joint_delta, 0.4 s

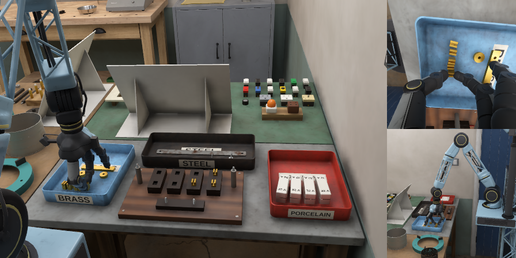R joints 5 28 17 133 -21 21 27, 519 80 19, 0 0 -100, 100 5 0, 10, tips 0 -19 175, 30 94 176, 0 15 176, -30 94 176. Torso joints 469. Camera -278 -450 686, 84 20 -50, 20 -98 -6

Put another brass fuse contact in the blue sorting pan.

R494504495499498495507490t500510496m500485494r500500500
